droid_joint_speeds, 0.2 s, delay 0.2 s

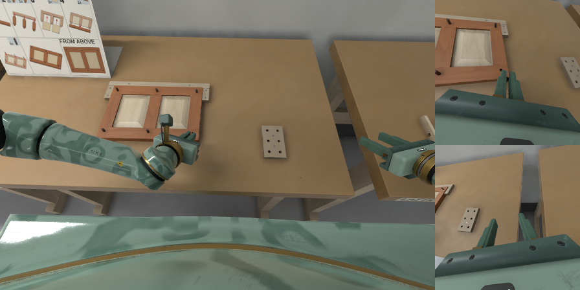R joints -54 66 22 124 -156 19 27, 367 -398 1007, 79 22 -58, 26 -97 -1, 46. L joints 63 35 -115 118 14 -82 -55, 408 91 934, 75 -23 -62, -30 -95 0, 7. Torso joints 451. Base. Camera 97 2 1469, 47 1 -88, 2 -100 0

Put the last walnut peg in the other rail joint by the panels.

[0.00, 0.00, 0.00, 0.01, -0.01, 0.01, 0.00, 0.58, 0.00, 0.01, 0.00, 0.01, -0.01, 0.00, 0.00, 1.00, 0.000, 0.000, 0.000, 0.00]
